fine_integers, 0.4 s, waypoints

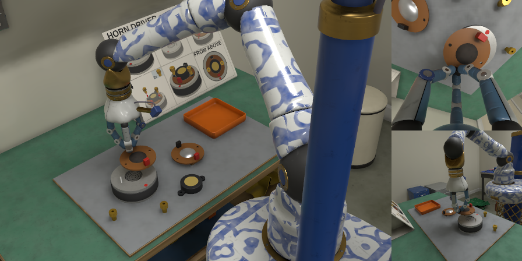R 559 68 112, 0 -1 -100, 0 100 -1, 6, tips 0 -11 146, 10 5 146, -10 5 146. Base. Camera -289 537 834, 63 -51 -59, -66 -75 -5
55896,6809,11228,48,-31397,88,618,0,-1127,14567,995,530,14649,-960,477,14643,0,0,0

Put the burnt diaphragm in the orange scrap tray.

58844,-9310,11325,54,-31379,24,0,0,22,13982,-698,-292,13647,663,-428,13637,14,-11,0
